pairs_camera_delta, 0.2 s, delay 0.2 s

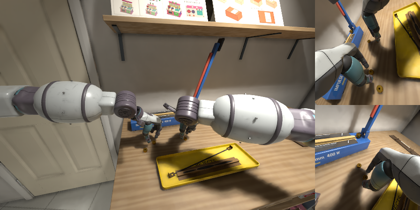R 153 160 583, -11 83 54, 74 -30 61, 16, tips 21 33 153, 23 83 155, 9 54 93. L -26 172 559, -1 91 42, -73 28 -62, 15, tips 21 -33 153, 23 -83 155, 9 -54 93. Base. Head 14 26. Camera 451, 0 -90 -44

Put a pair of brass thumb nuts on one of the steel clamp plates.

R: position x=+4 y=+6 z=+7 rotation rx=+0.0 ry=-0.2 rz=+0.5 grip=-1 thumb thumb_x=+0 thumb_y=+0 thumb_z=+0 index index_x=+0 index_y=+0 index_z=+0 middle middle_x=+0 middle_y=+0 middle_z=+0 | L: position x=+4 y=+6 z=+6 rotation rx=-0.1 ry=-0.1 rz=+0.0 grip=-1 thumb thumb_x=+0 thumb_y=+0 thumb_z=+0 index index_x=+0 index_y=+1 index_z=+0 middle middle_x=+0 middle_y=+0 middle_z=+0 | base forward=+0 left=+0 turn_left=+0.0
